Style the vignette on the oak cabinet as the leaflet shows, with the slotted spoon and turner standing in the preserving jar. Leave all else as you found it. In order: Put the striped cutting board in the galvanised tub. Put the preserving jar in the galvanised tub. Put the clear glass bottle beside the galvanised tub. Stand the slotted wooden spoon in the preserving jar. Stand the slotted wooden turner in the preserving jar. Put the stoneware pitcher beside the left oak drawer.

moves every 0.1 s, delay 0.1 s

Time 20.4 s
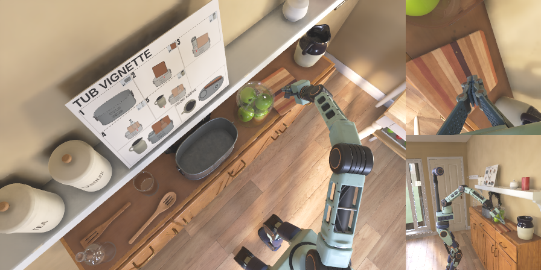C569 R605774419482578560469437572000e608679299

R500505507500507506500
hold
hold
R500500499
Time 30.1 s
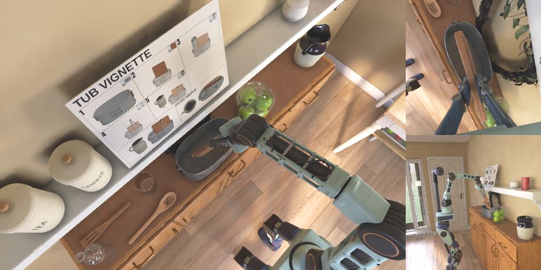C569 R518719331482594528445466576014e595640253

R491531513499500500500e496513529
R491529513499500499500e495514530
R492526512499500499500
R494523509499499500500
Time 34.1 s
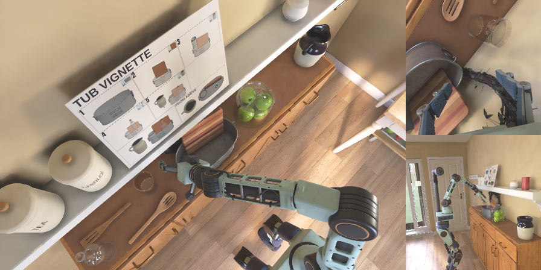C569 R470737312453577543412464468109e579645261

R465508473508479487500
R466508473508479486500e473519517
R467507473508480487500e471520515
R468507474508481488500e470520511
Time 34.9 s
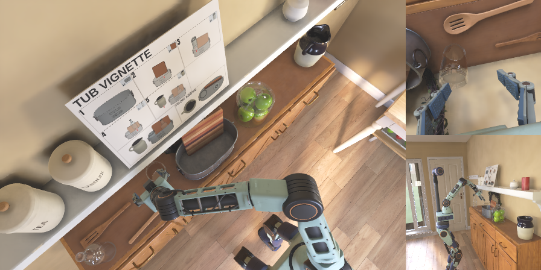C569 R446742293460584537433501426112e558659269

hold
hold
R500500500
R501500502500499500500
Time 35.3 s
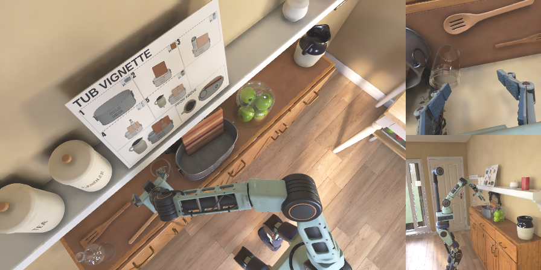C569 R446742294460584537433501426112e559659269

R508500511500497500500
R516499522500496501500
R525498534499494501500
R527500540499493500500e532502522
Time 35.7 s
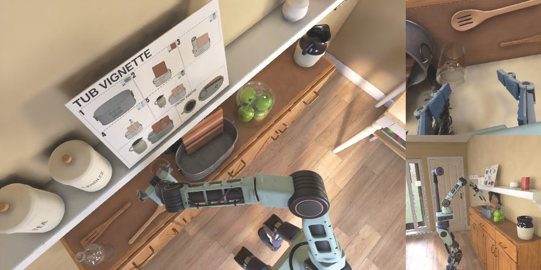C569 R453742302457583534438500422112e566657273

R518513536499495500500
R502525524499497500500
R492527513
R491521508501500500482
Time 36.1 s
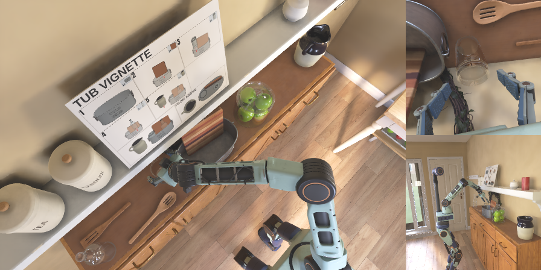C569 R456750314455584531442499418112e569663281

R494512504501500500500
R498504501
R500500501
hold
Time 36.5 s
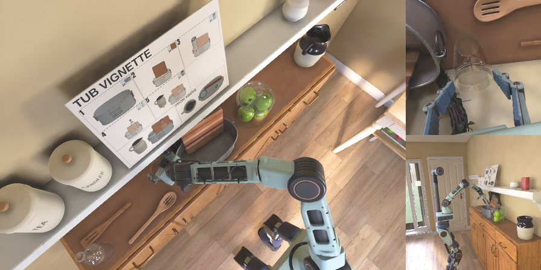C569 R454753315455584531442500418094e567664282

hold
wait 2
R500500500500500500460
R500500500500500500460
R500500500500500500460
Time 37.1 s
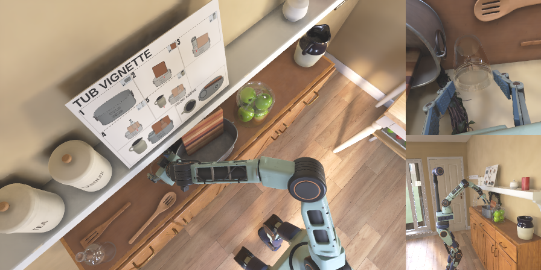C569 R454753315455584531442500418086e567664282

R501501501500500500460
R501502502500500499490
R501502501500500499490
R501496499500501499490
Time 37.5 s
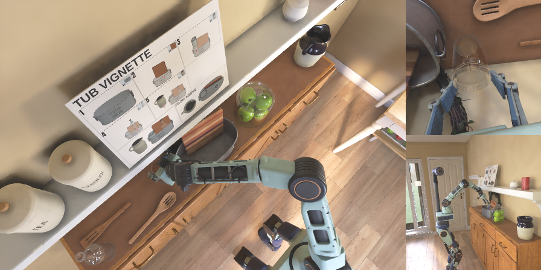C569 R454753315455584531443499418081e567665282

R501485496
R501472487500501500500e506489491
R505465474e510481484
R510463468500502500500e512476478
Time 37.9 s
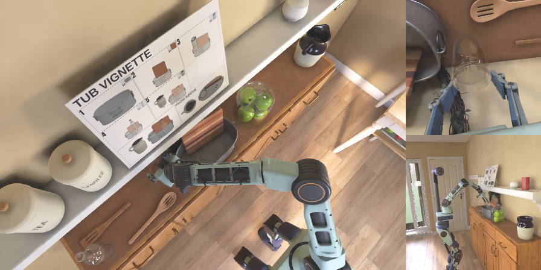C569 R456743309456584531441500419081e570660278

R513460469501502500500e516475475
R519460477500503500500e521476476
R525460487500503500500e526477477
R531461499500503500500e530480479
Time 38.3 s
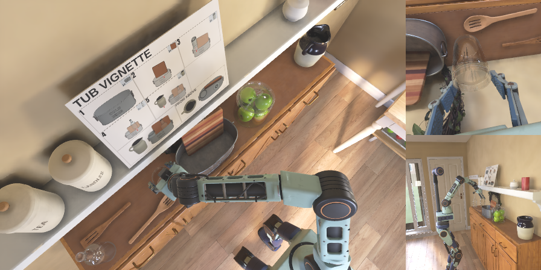C569 R464726299458584534438500422081e579649267

R534467512500504500500e530485483
R535476525500504500500e528490489
R533485535500504500500e524495497
R530493541500504500500e519500504
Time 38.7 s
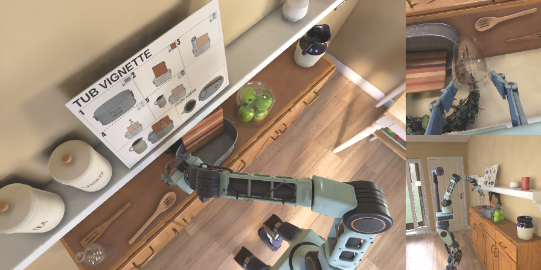C569 R478716308459584536434500425081e591644262

R525500542500504500500e514504509
R520503536e511505510
R515503527501502500500e508504508
R509501516e504502505
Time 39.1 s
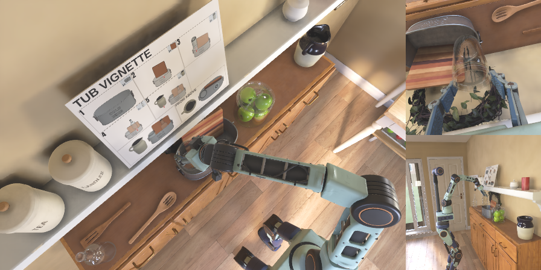C569 R487717323461584538431500428081e596646266

R504500506500501500500
hold
hold
hold
R500511499
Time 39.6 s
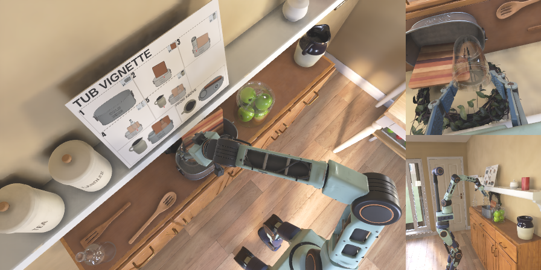C569 R488717325461584538430500429081e597646267

R500524498
R500535497500500499500
R500539497499500499500
R500541497e492508511
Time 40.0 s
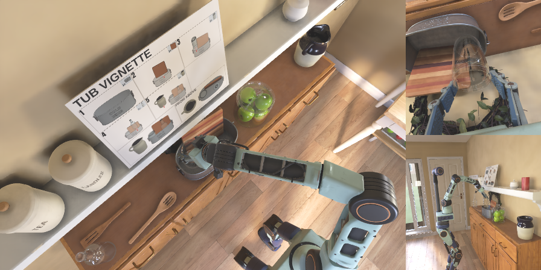C569 R488726325461584538430500429081e595647268

R500541498e491508512
R500537498e489507509
R500533498e489506508
R501525499
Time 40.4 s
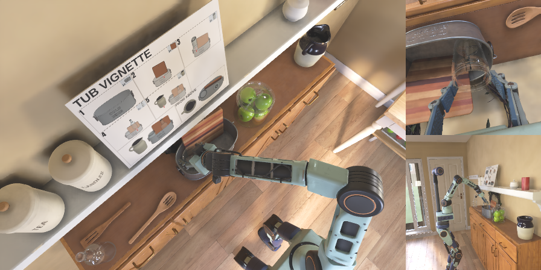C569 R488744324461584538430500429081e591650272

R501516500
R501506499
R501505499499500499516
hold
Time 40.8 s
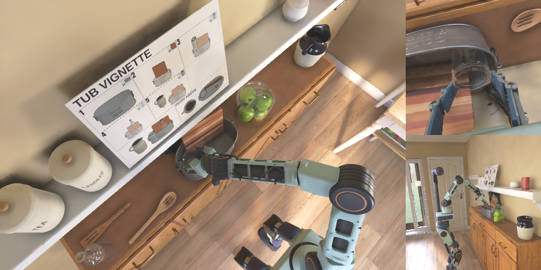C569 R488751324462584538430501428081e588651273

hold
hold
hold
R500501500
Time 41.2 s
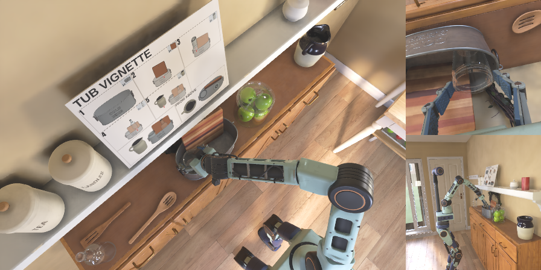C569 R488752324462585537430500428097e588652274

hold
hold
hold
R505489495
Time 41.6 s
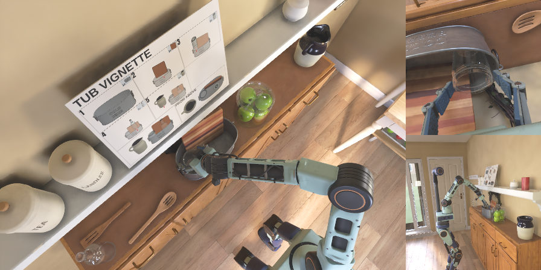C569 R488753324462585537430500428097e588652274

R508478489
R503471479501497501500
R493474469501494502503
R481482462501493502500e500492486
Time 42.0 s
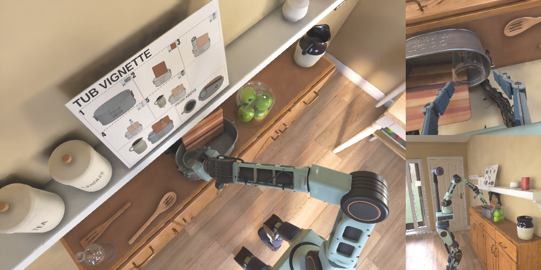C569 R488742315459584536433499425098e592646265

R472491459501492501503e490498494
R465498458500492501500e483501497
R465501459500492501500e479502498
R465503458501492502500e477503499
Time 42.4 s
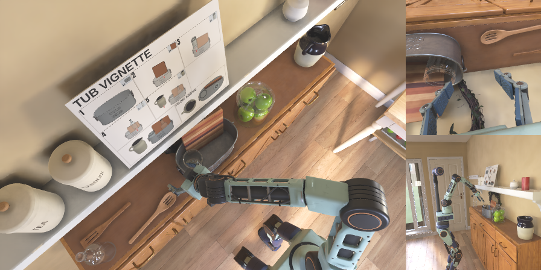C569 R475740297454583532442499418101e586645263

R465505459501493502500
R465506459500493502500
R464505458500493502503
R466504460501493502500e473509500
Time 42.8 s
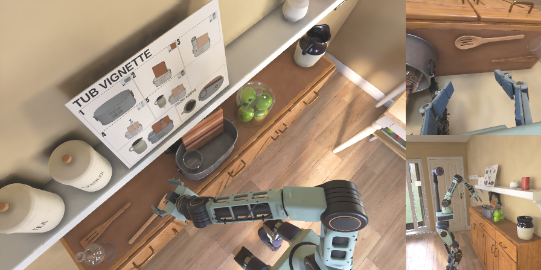C569 R459742279448581528451499413102e574648263

R465504459501492502504e472511501
R466504459501492502500e471511499
R466503459501493502500e471512497
R465502457501492502500
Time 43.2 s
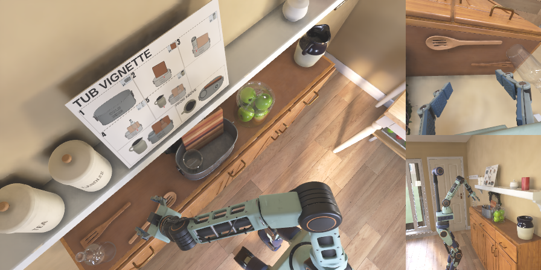C569 R444744261444579523461500408106e561653262

R466502459500492502500
R466502459500492502500
R466502458501492502500e469517492
R466502459501493502500e470518491
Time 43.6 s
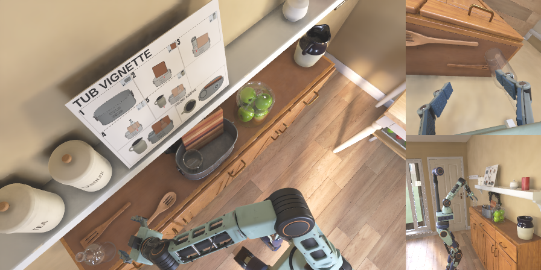C569 R428745243440578517473500404106e548660259

R468502462501493502500e472518489
R475502470500494502500e479514490
R483502479500496502500e486510493
R492500490
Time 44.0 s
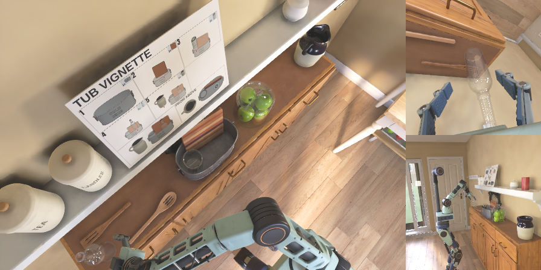C569 R417746230437577513480501402106e538666255

hold
hold
R500500501
hold
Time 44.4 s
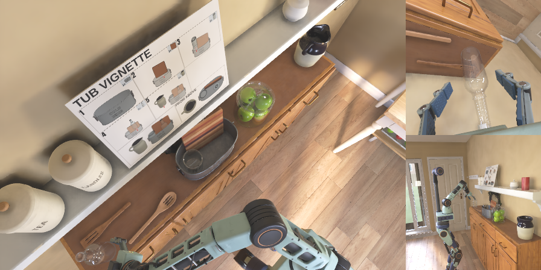C569 R416746229437577513481500402106e537667255

hold
R488506502
R476512504
R468518505499499500500
R467519505
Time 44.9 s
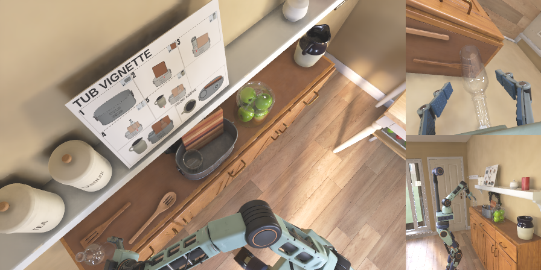C569 R410749230437577512481500402106e530674254

R474519505
R482517503501500501483
R490510502
R496503500
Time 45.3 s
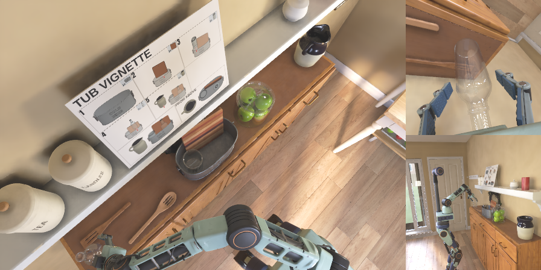C569 R399757232437577512482500402102e524683252

hold
R500500500
hold
hold
hold
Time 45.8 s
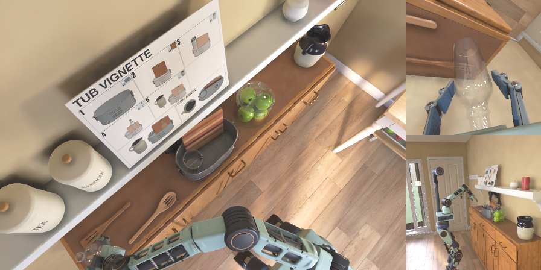C569 R399757232436576512482500402089e524683252

hold
R500500500499500500460
R500500500499500500460
R500500500500500500460
R500500500500500500460
R500500499500500500490
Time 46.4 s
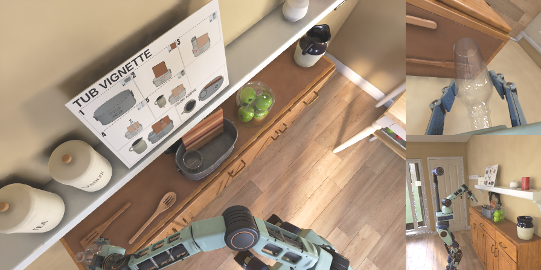C569 R399757232436576512482500402077e524683252

R500500499500500500490
R502494501500500500490
R505483504500501499500
R513472514500502500500e513485510
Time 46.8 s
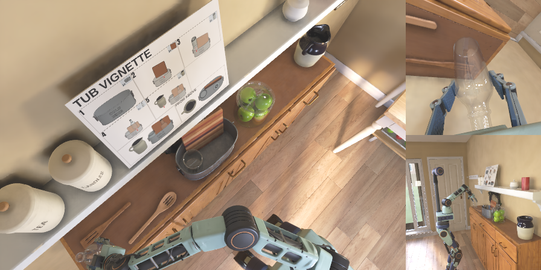C569 R400756233437577512481500402076e525682252

R525469525500504500500e524476518
R533472533500504500500
R535475535500504500500
R535478534500504500500
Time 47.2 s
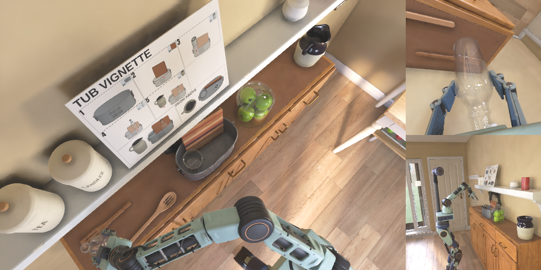C569 R411744244437577515476500403076e537670260

R537478536500504499500
R538479536500504499500e537478514
R538479538500504500500e539479513
R537480537500504500500e539480509
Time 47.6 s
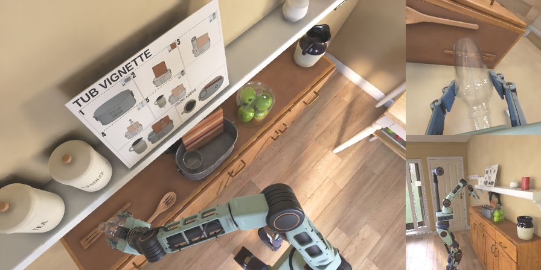C569 R427736259439577518471499404076e554659266

R537481536500504500500e538482506
R538481537501504500500e539483504
R538481537500504499500
R538481537500504499500
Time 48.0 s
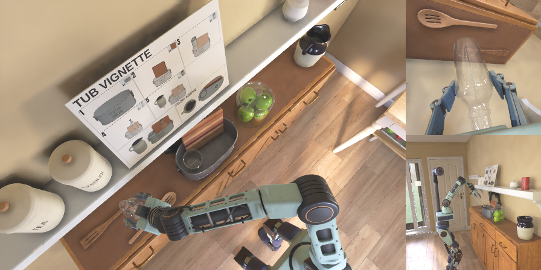C569 R443728274439576522466500406076e571652268

R538482538500504500500
R538484537500503500500e538492502
R538485537500503500500e537496503
R538485538500504500500e536497502
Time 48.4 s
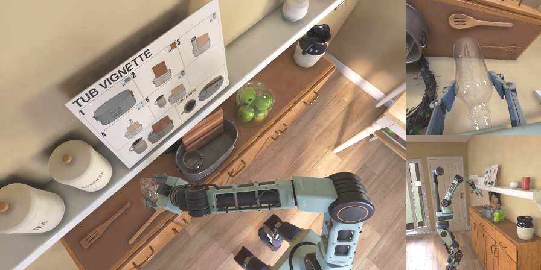C569 R459721290441577525461499408076e588648268

R539485537501504500500e535498502
R540487538501504500500e535500502
R540490538500504500500e534503503
R540491538500504500500e533505504
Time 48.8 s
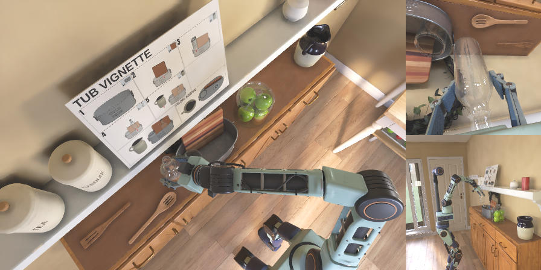C569 R476716306442577528456500410076e603648269

R540493538500504500500e532506504
R541496538500505500500e531508504
R540499537500505500500
R540503536500505500500
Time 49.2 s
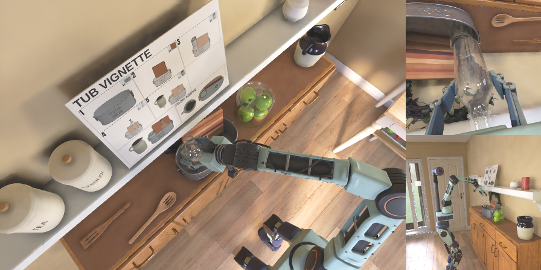C569 R494714322445577532450500413076e617651271

R540506536500505500500
R540509535500505500500
R540512534500505500500e524512505
R533512528501504500500
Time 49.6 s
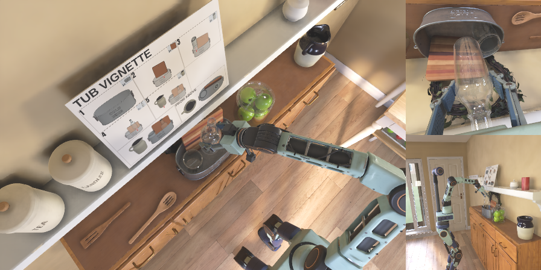C569 R511718337447577535444500417076e627656273

R525509521501503500500
R515504512
R506501505
hold
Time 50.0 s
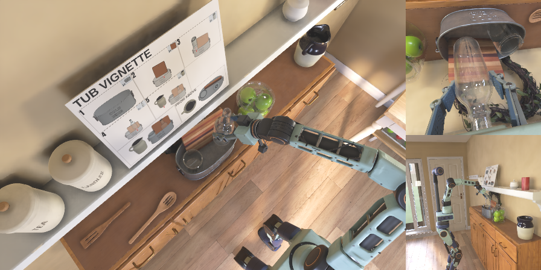C569 R521722345448576538441500419076e632658273

hold
hold
hold
R500510499
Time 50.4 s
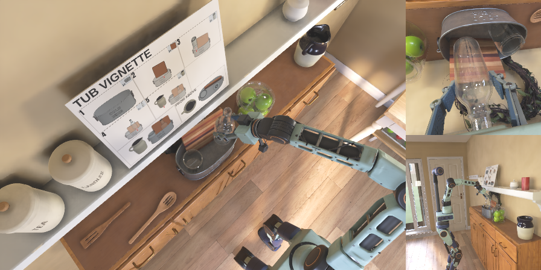C569 R521722345448577538441500419076e631658273

R499523499
R499534499
R500538499e494503507
R500541499e492504508
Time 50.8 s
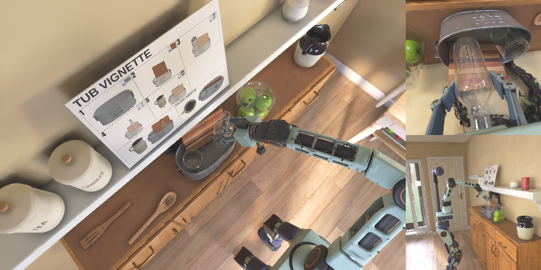C569 R520733345448576538441500419076e629659275

R500541499e489502508
R501538499e487500507
R501533499e486499506
R501524499e488499505
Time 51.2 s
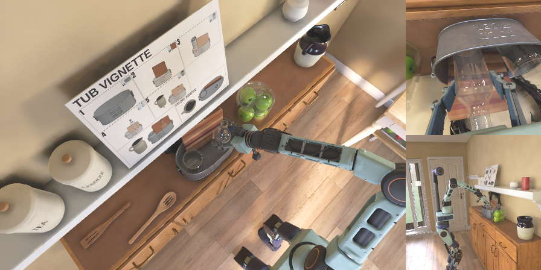C569 R520751345448576538441500419076e624659279

R501515499500501500500e491499503
R501507499e495499501
R501503499500500500515e498500500
Re499500500
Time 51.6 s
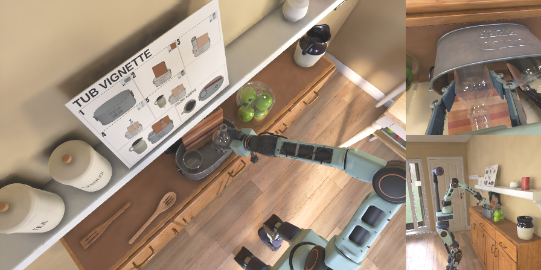C569 R520756345447576539441500419077e622659279

hold
hold
R500500500
hold
